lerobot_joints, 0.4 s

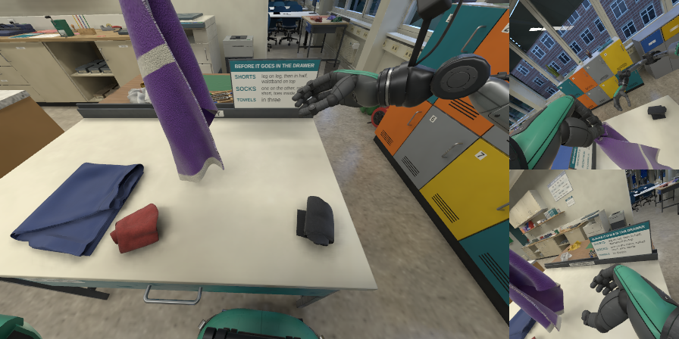R joints 71 58 -47 114 90 -46 63, 533 -56 1058, -10 86 -50, 99 11 -1, 44, tips 15 17 124, 21 76 126, 4 76 126, -13 77 122, -27 79 109. L joints 129 28 -41 42 103 -113 -33, 512 206 1347, 7 -23 -97, -28 93 -24, 0, tips 22 -42 124, 22 -57 127, 3 -45 123, -12 -47 122, -28 -49 109. Torso joints 187. Base. Head 6 36. Camera 172 9 1232, 68 8 -73, 10 -100 -2
{"right_j1.pos": 71.4, "right_j2.pos": 57.7, "right_j3.pos": -47.4, "right_j4.pos": 114.4, "right_j5.pos": 89.9, "right_j6.pos": -45.6, "right_j7.pos": 63.0, "right_grip.pos": 45, "right_thumb_x.pos": 15.1, "right_thumb_y.pos": 17.4, "right_thumb_z.pos": 124.1, "right_index_x.pos": 21.2, "right_index_y.pos": 76.0, "right_index_z.pos": 125.6, "right_middle_x.pos": 3.9, "right_middle_y.pos": 76.0, "right_middle_z.pos": 125.6, "right_ring_x.pos": -12.5, "right_ring_y.pos": 76.7, "right_ring_z.pos": 121.7, "right_little_x.pos": -27.2, "right_little_y.pos": 79.0, "right_little_z.pos": 109.5, "left_j1.pos": 129.1, "left_j2.pos": 28.1, "left_j3.pos": -41.0, "left_j4.pos": 41.8, "left_j5.pos": 103.3, "left_j6.pos": -112.9, "left_j7.pos": -32.9, "left_grip.pos": 0, "left_thumb_x.pos": 22.5, "left_thumb_y.pos": -42.0, "left_thumb_z.pos": 124.4, "left_index_x.pos": 22.3, "left_index_y.pos": -56.5, "left_index_z.pos": 127.3, "left_middle_x.pos": 2.9, "left_middle_y.pos": -45.3, "left_middle_z.pos": 123.1, "left_ring_x.pos": -12.0, "left_ring_y.pos": -47.0, "left_ring_z.pos": 121.9, "left_little_x.pos": -28.1, "left_little_y.pos": -49.2, "left_little_z.pos": 109.3, "t1.pos": 186.8, "forward.pos": 0.0, "left.pos": 0.0, "turn_left.pos": 0.0, "pan.pos": 5.7, "tilt.pos": 35.5}

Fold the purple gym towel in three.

{"right_j1.pos": 71.4, "right_j2.pos": 57.7, "right_j3.pos": -47.4, "right_j4.pos": 114.4, "right_j5.pos": 89.9, "right_j6.pos": -45.6, "right_j7.pos": 63.0, "right_grip.pos": 46, "right_thumb_x.pos": 15.2, "right_thumb_y.pos": 17.1, "right_thumb_z.pos": 124.1, "right_index_x.pos": 21.1, "right_index_y.pos": 76.0, "right_index_z.pos": 125.6, "right_middle_x.pos": 3.9, "right_middle_y.pos": 76.1, "right_middle_z.pos": 125.6, "right_ring_x.pos": -12.5, "right_ring_y.pos": 76.6, "right_ring_z.pos": 121.7, "right_little_x.pos": -27.1, "right_little_y.pos": 79.2, "right_little_z.pos": 109.5, "left_j1.pos": 129.1, "left_j2.pos": 28.0, "left_j3.pos": -41.0, "left_j4.pos": 41.8, "left_j5.pos": 103.2, "left_j6.pos": -112.9, "left_j7.pos": -32.9, "left_grip.pos": 0, "left_thumb_x.pos": 21.1, "left_thumb_y.pos": -79.1, "left_thumb_z.pos": 102.9, "left_index_x.pos": 17.9, "left_index_y.pos": -27.1, "left_index_z.pos": 114.2, "left_middle_x.pos": 4.6, "left_middle_y.pos": -39.3, "left_middle_z.pos": 119.5, "left_ring_x.pos": -12.0, "left_ring_y.pos": -47.1, "left_ring_z.pos": 122.0, "left_little_x.pos": -27.9, "left_little_y.pos": -49.4, "left_little_z.pos": 109.3, "t1.pos": 186.9, "forward.pos": 0.0, "left.pos": 0.0, "turn_left.pos": 0.0, "pan.pos": 5.5, "tilt.pos": 35.6}
